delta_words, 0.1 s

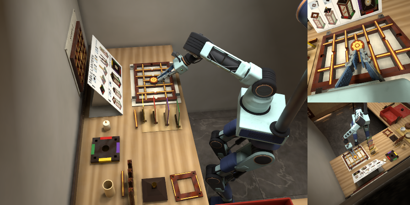R 43 1134 1223, -76 64 -8, -9 1 100, 11. Base. Camera 1173, 0 74 67, 100 0 0

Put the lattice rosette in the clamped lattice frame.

R right 3 down 3 close 11 B500500500
